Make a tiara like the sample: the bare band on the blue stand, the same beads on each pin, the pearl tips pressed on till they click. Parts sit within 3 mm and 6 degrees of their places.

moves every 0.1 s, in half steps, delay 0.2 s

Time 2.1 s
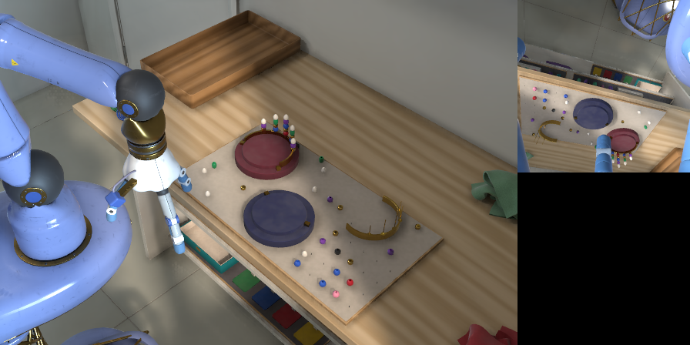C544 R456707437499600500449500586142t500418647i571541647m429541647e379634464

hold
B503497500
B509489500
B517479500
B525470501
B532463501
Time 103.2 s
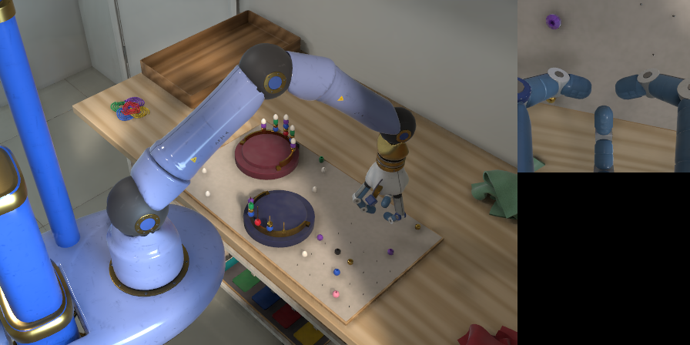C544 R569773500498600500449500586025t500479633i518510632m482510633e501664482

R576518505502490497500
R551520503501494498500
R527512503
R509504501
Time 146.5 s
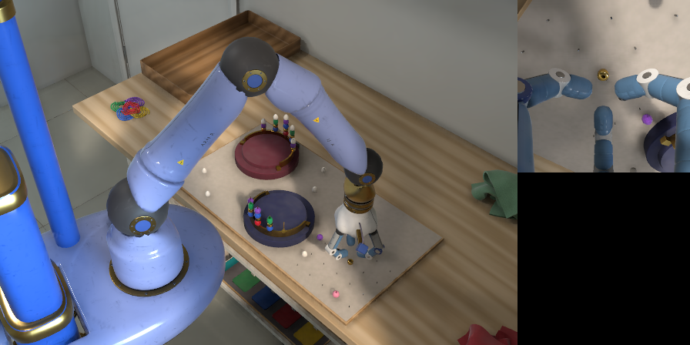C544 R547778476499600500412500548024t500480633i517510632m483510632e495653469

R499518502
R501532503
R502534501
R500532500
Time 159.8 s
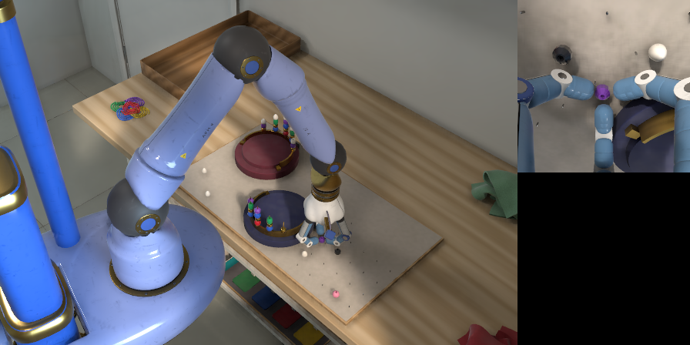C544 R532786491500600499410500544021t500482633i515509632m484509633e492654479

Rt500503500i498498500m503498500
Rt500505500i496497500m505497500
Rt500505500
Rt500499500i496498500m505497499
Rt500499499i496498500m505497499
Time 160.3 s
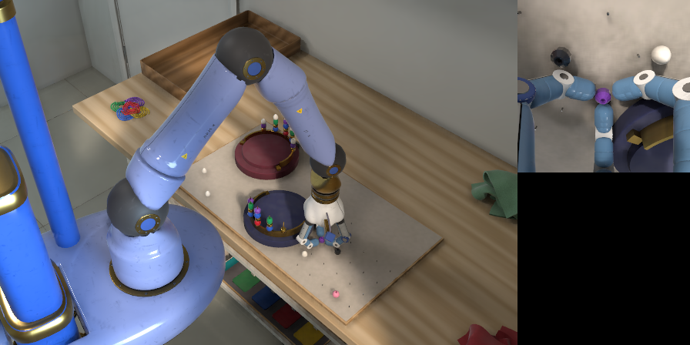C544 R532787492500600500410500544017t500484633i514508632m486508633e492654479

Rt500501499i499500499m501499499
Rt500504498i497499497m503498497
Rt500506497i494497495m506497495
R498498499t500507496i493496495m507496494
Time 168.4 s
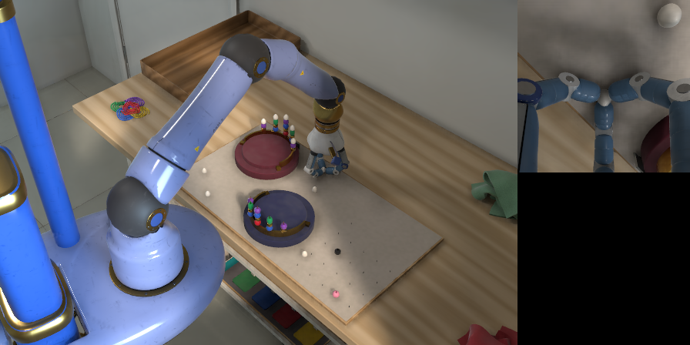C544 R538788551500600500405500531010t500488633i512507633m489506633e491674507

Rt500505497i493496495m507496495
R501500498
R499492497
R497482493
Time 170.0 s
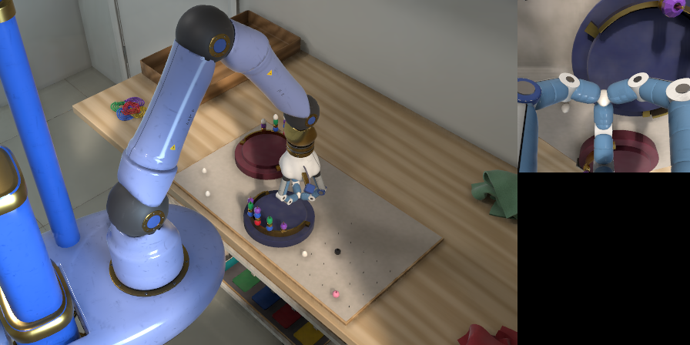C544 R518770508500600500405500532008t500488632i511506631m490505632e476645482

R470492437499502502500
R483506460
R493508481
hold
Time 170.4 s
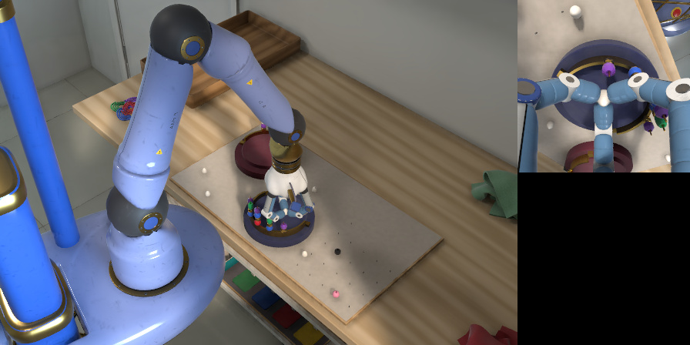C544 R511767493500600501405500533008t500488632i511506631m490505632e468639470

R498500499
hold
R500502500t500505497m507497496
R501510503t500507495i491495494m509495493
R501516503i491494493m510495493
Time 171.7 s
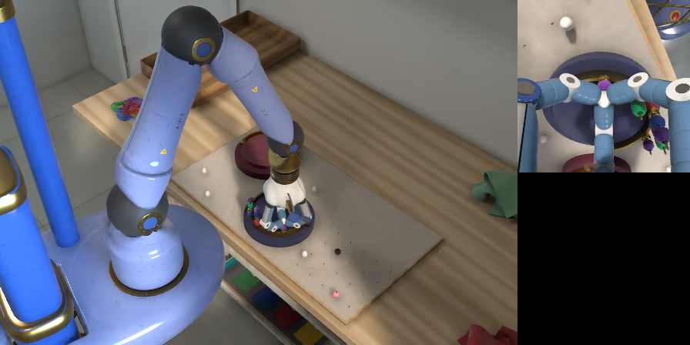C544 R511773492499600500406500533007t500489631i510506631m491506631e472641472

R501504498
R501502498
R501498498
R501496498
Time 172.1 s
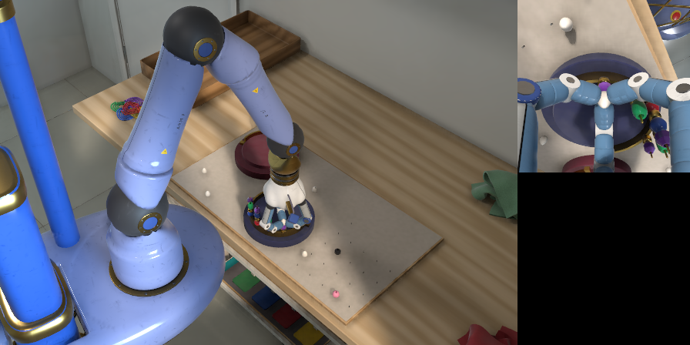C544 R511773492500600500406500533007t500489630i511506630m491506630e473641473

hold
R500498500
hold
hold
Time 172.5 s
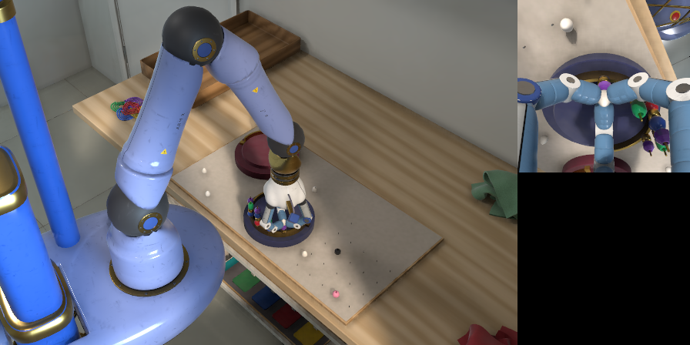C544 R511773491499600500406500533007t500488631i511506631m491506631e472641472

Rt500505497i493496496m507496495
Rt500502499i497499499m502498499
R500500500t500499500i501500500m499500500
Rt500499500i501500500m499501500
Rt500498499i502501499m499501499
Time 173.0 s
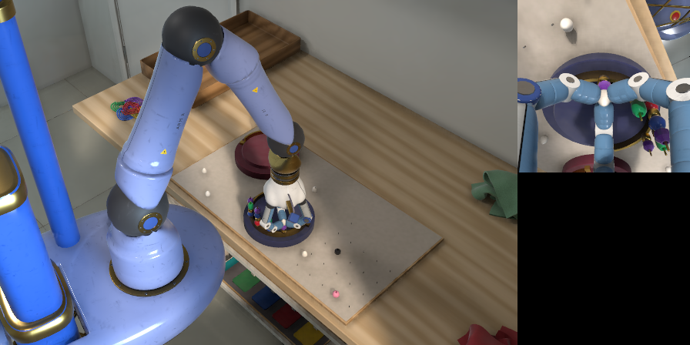C544 R511773491500600500406500533008t500488631i511506632m490506632e472640472

Rt500498499i502501499m498501499
Rt500494500i505503500m494503500
Rt500494501i505503501m494503501
hold
Rt500498501
Ri501501501m499501501
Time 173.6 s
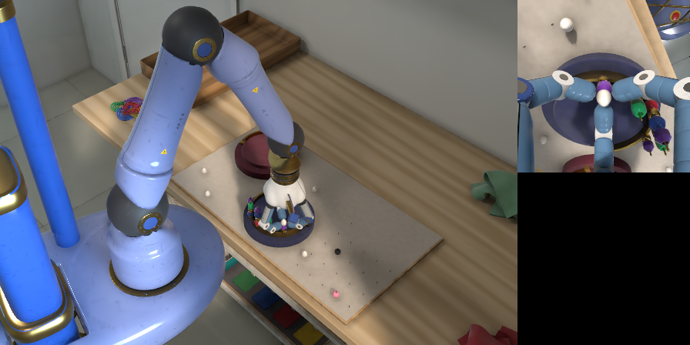C544 R511773491500600500406500533020t500482631i516509631m485509631e472640472

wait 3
R500498500
R500484500
R501470498
R503462495500508500500
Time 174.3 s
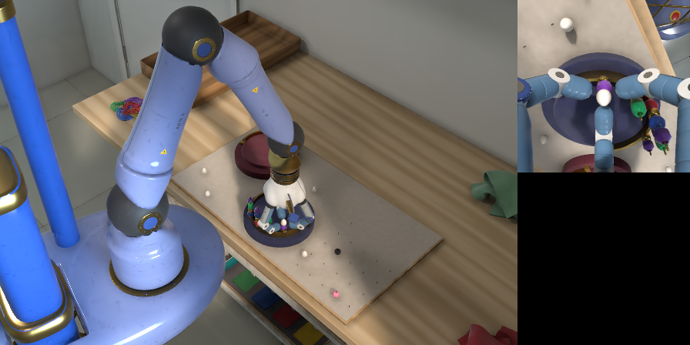C544 R511772491499600500406499533024t500480632i518510633m483510633e472640472

R509462494500516500500
R514482490500524500500
R516504487499530502500
R517516485499532502500e516508516
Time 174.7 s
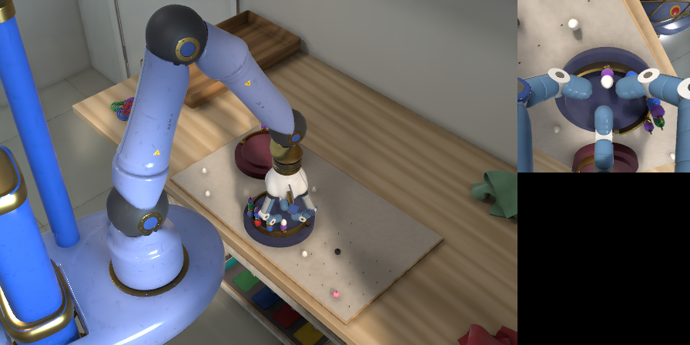C544 R512764490500600500409500541024t500480632i518510633m483510633e467638468

R517518485500534500500
R517518485500534500500
R518518483498532499500
R517518485498532499500
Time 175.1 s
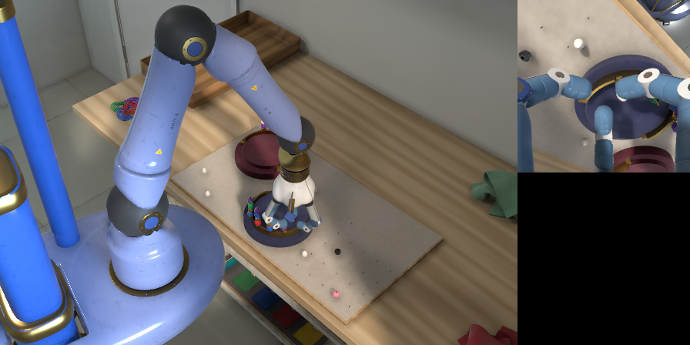C544 R516768487499600500422499562024t500480632i518510633m483510633e470639471

R516516487501532498500
R517518485501532498500
R517520485500530500500
R512524489500524500500
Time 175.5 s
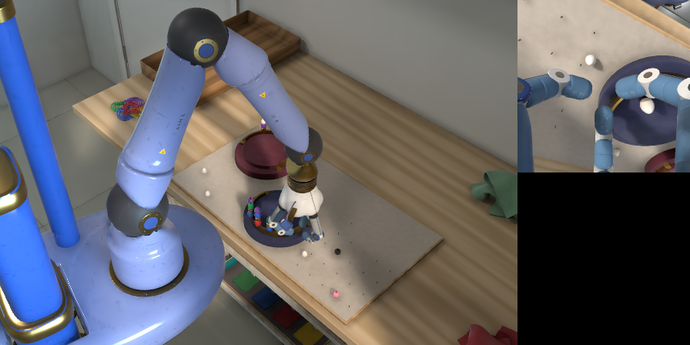C544 R520772484500600500440500580024t500480632i518510633m483510633e474641473

R507526493500516500500
R502516497500508500500
R503506499
R500500500
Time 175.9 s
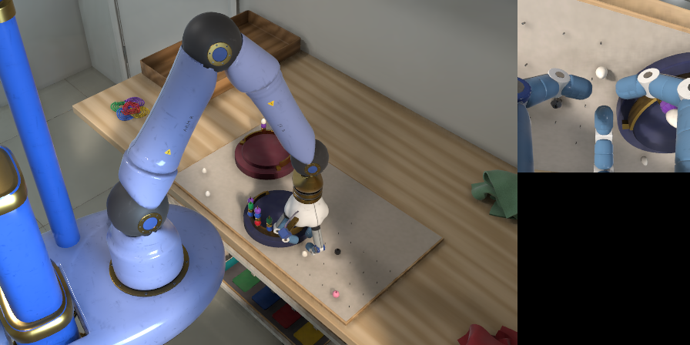C544 R522777482499600500453500589024t500480632i518510633m483510633e480644475

hold
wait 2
R501516498
R501532498
R501534498
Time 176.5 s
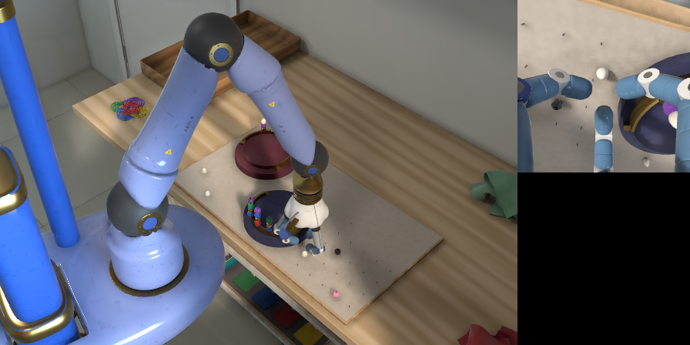C544 R522777482500600500454500589024t500480632i518510633m483510633e480645475

R499532497
R498530499
R500526500
R500514500
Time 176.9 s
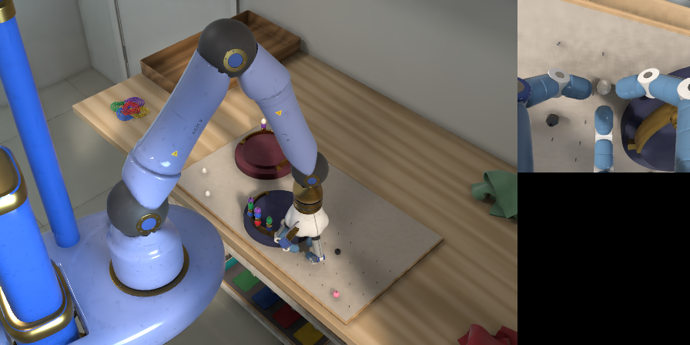C544 R522785481499600500454500589024t500480632i518510633m483510633e486649476

hold
hold
Rt500505500i496498500m504498500
hold
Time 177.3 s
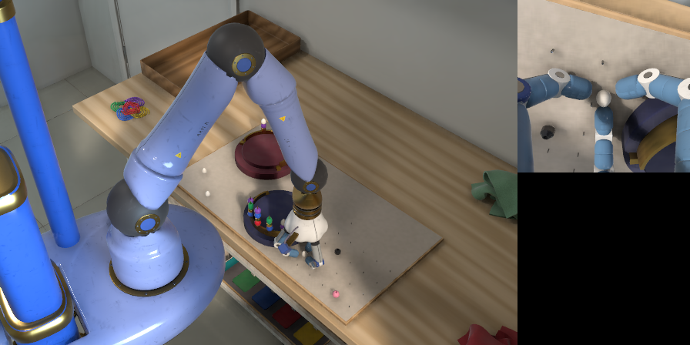C544 R522788481500600500454500589024t500480632i518510632m483510632e489651477

hold
Rt500504500i496498500m504498500
Ri496498501m504498501
Rt500503501
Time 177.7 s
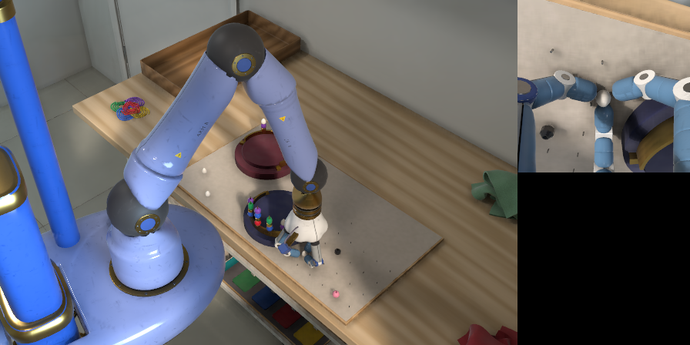C544 R522788481500600500454500589017t500484632i515509632m486508632e489651477

Rt500504500i496498500m504497500
R500502500t500504500i496497500m505497500
Rt500499500i499500500m501499500
Rt500501499i497498498m503498498
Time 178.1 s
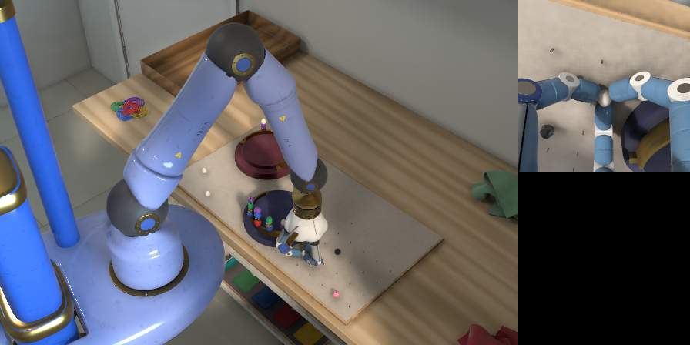C544 R522788481500600500454500589011t500488633i512507633m488507633e489650477

Rt500503497i494497495m506497495
Rt500506496i493496494m507496494
Ri493496495m507496495
Ri494497496m506496496
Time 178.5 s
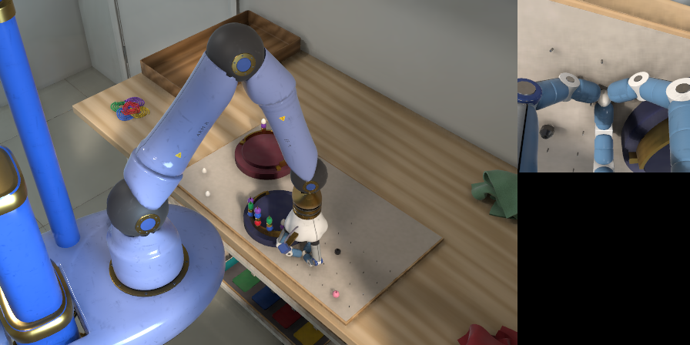C544 R522788481500600500454500589009t500488632i511506632m489506632e489651477

Rt500504498
hold
hold
hold
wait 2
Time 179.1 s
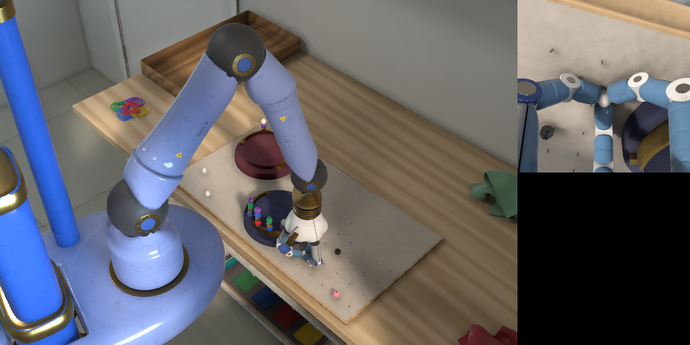C544 R522788481500600500454500589008t500489632i511506631m490506632e489651477

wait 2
R500496500
R500488500
R493468503500498500500
R484444509500492500500
R470428516500486500500
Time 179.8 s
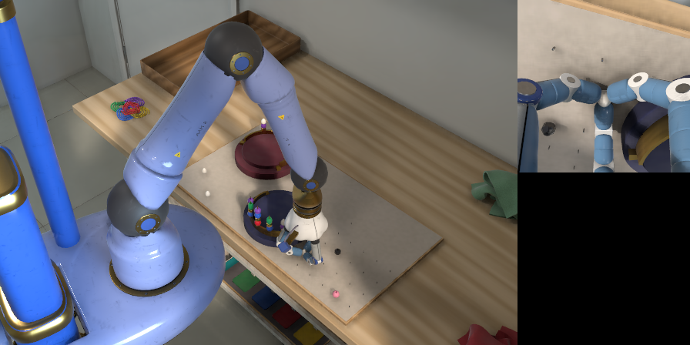C544 R522786481500600500453500589008t500489632i511506631m490506632e488650476

R458422523500482500500e413456486
R450430529499476502500
R438448536499472502500
R440468532499474502500
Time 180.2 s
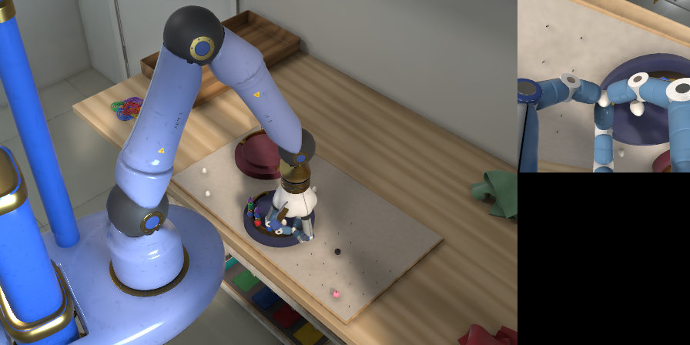C544 R515770486500600500443500582008t500489632i511506631m490506632e473641473

R455482525499478502500
R472492517499486502500
hold
R499498502
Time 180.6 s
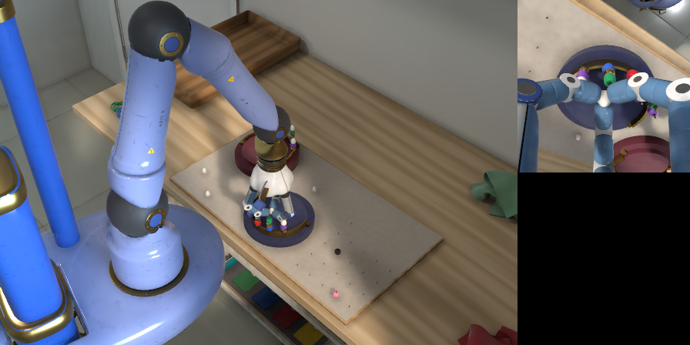C544 R503764492500600499430501571008t500489632i511506631m490506632e460636468

R500498500502500501500
hold
hold
R501510498t500507495i492495495m509494494
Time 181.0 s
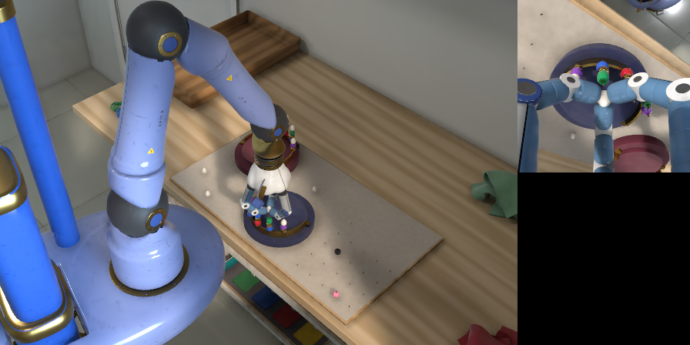C544 R503763492500600500429500570008t500489632i511506631m490506632e459636468

R502518497t500508494i491494494m510494493
R503516499
R500512500i490495494
R500510500t500507495
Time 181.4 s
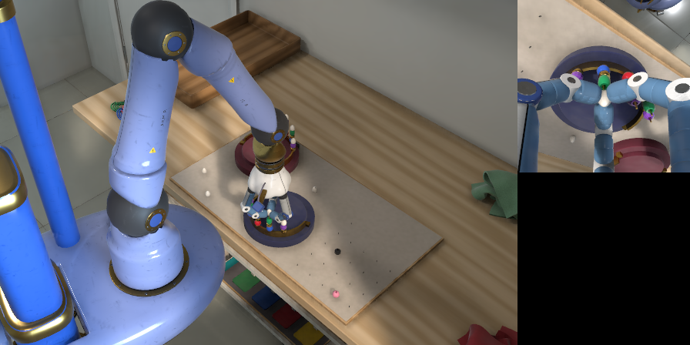C544 R503766492499600500429500570007t500489631i511506632m490506632e461636469

R500512500
R500514500t500507496i490494493
R500514500
R500512500
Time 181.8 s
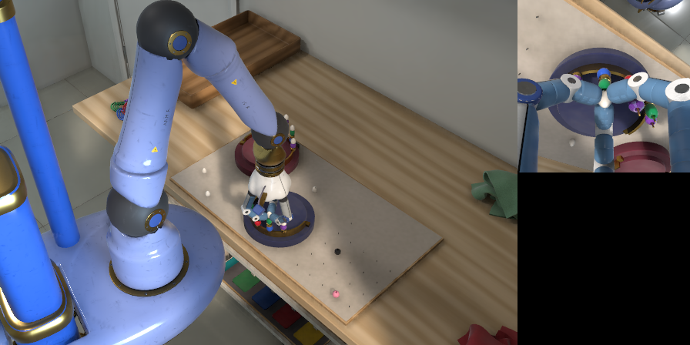C544 R503768492500600500429500570007t500489631i511506632m490506631e463637471

hold
R500504500
R500502500
R500500500
R500496500
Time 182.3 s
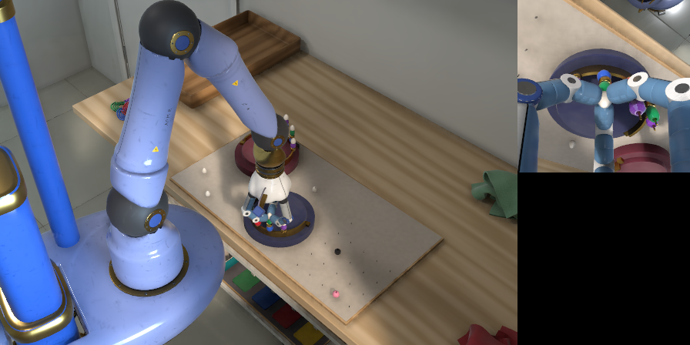C544 R503769492500600500429500570007t500489631i511506631m490506631e464638472

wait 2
Rt500505496i492496495m507495495
Rt500502499i497499499m503498499
Rt500499500i501500500m499500500
R500500500t500499500i501501500m499501500
Rt500498499i501501499m499501499
Rt500498499i502501499m498501499
Rt500494501i505503500m495503500
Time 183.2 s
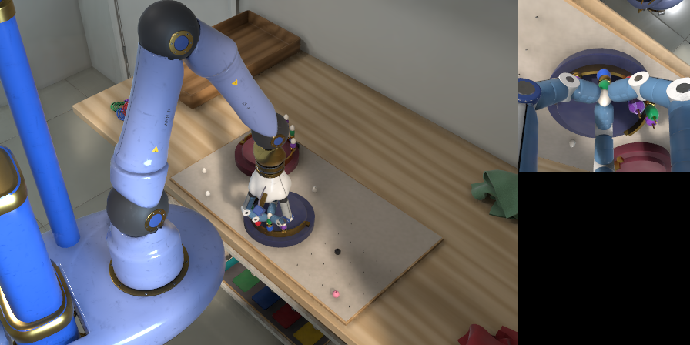C544 R503768492500600500429500570010t500487632i512506632m489507632e463637471

Rt500493501i506504500m494503500
Ri504503501
Rm497501501
hold
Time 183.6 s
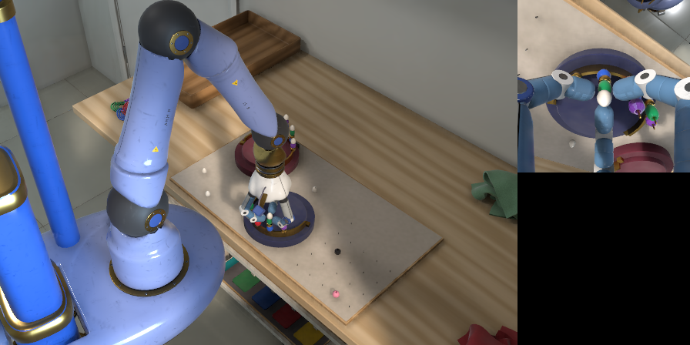C544 R503768492500600500429500570022t500481632i517509632m484509632e463637471

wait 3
R500498500
R500484500
R502470504
R520470528500506500500
R542482557500512500500
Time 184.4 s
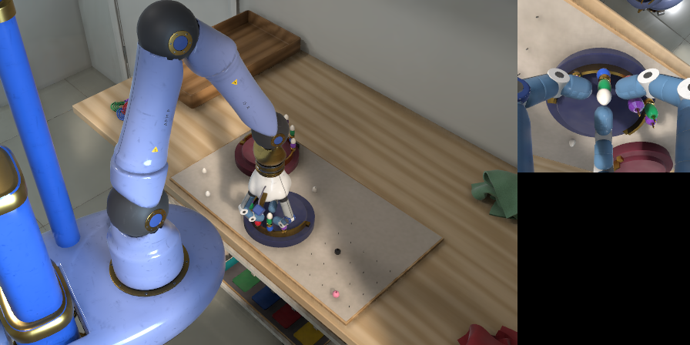C544 R503767492500600500429500570025t500480632i518510632m482510633e462637470

R553506576500516500500
R558528582500516500500
R560538583500516500500
R560542583501518498500
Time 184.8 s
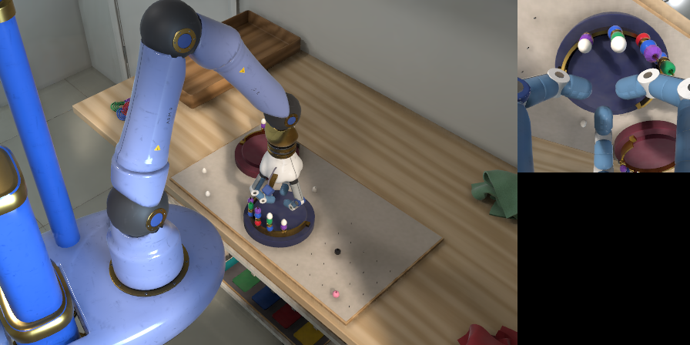C544 R511764503500600500435500576025t500480632i518510632m482510633e465639476

R560542583503518499500e544556570
R557538581503516499500e541558565
R546530564501514498500
R533522544502510497500
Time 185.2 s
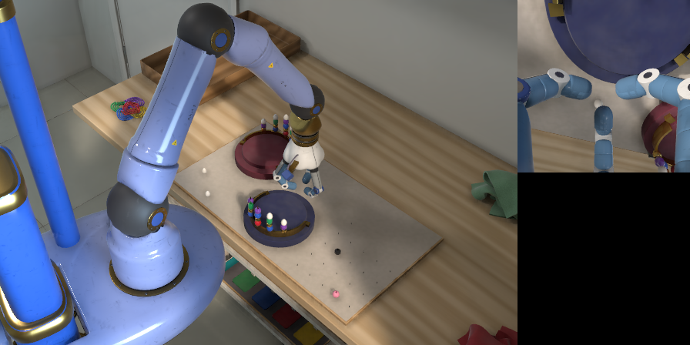C544 R522771519499600499444500583025t500480632i518510632m482510633e477650492

R518512524
hold
hold
hold
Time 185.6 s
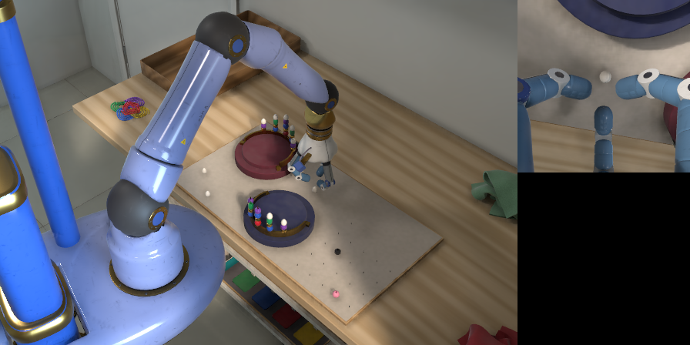C544 R531778532500600499451500587025t500480632i518510632m482510633e482659500

R500516500
R499532502
R499536502
R500532500
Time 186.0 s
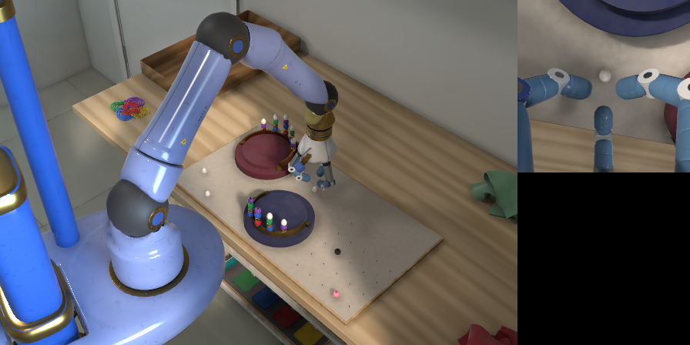C544 R531779532500600500451500587025t500480632i518510632m482510633e482659500

R500528500
R500524500
R498514499
R498504499
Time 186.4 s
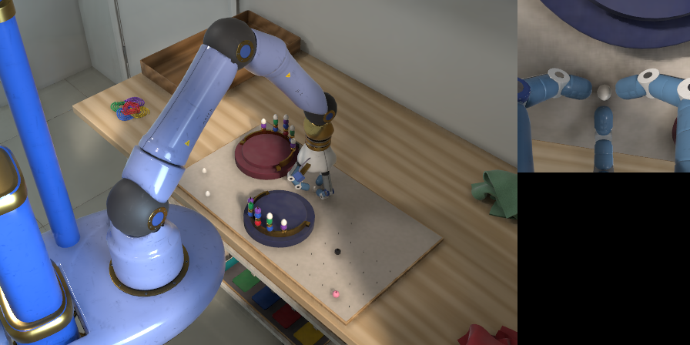C544 R531786532500600500451500587025t500480632i518510632m482510633e485663503

hold
Rt500500501
Rt500503501i498499501m502499501
R500502500t500505500i496498500m504498500
Rt500505500
Rt500504500i496497500m505498500
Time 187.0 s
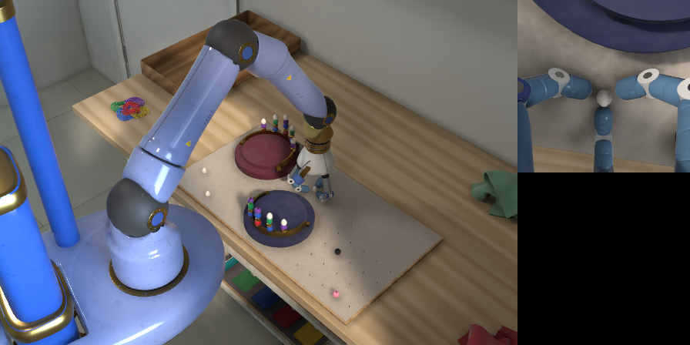C544 R531788532500600500451500587025t500480632i517510632m482510633e486664503

Rt500504500i496498500m504498500
Ri496498500m504498500
Rt500504500i496497500m504497500
Rt500504500i496497500m504498500
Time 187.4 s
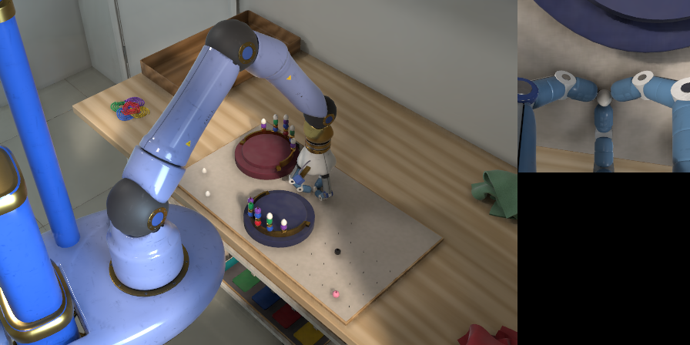C544 R531788533500600500451500587015t500485632i513508632m486508633e486664503

Rt500499500i500499500m501500500
Rt500501498i497498497m503499497
Rt500503497i495497495m506497495
Rt500505497i493496495m507496495
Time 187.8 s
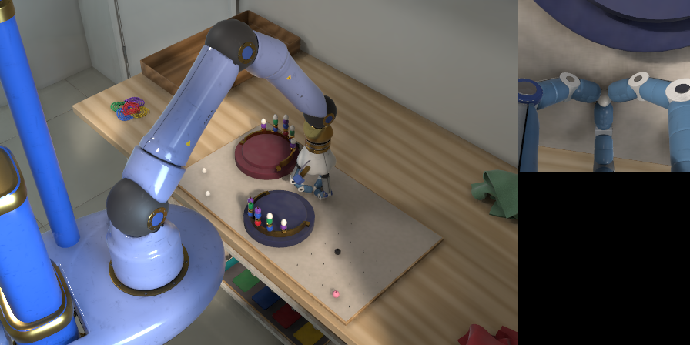C544 R531788533500600500451500587010t500488633i511507633m488507633e486664503

R500498500
R499492502t500504498i494497497
R497482498500502500500
R483464482500504500500
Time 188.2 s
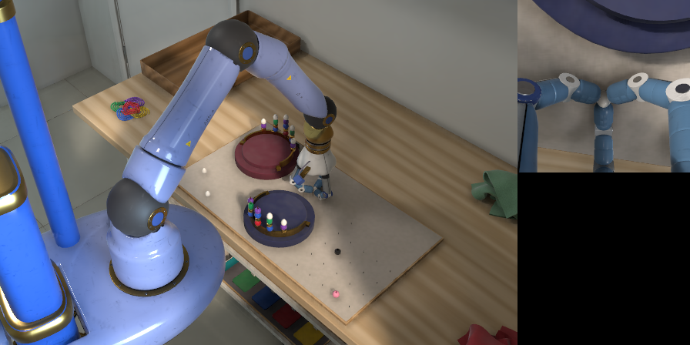C544 R531788532500600500451500587008t500488631i510506631m489506631e486664503

R466452465499508502500
R451450451499512502500
R443454441500514500500
R439456436500514500500
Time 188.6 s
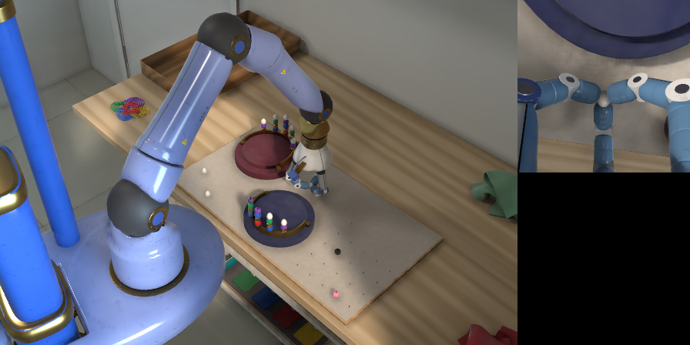C544 R527781529500600500454500589008t500488632i510506632m489506631e481657499

R438458435499514502500
R437458436498514503500e441456449
R437458436498514503500e439458443
R437460436499514502500
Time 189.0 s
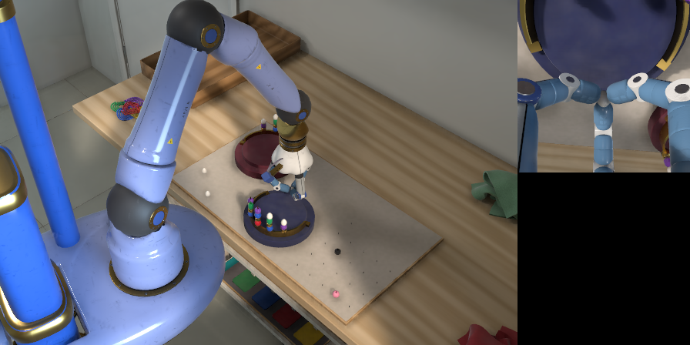C544 R514771515501600501464500593008t500488632i510506632m489506631e470645487

R441466437499514502500i495496496m505498497
R452474449497512501500
R467484466497508501500
R482492483
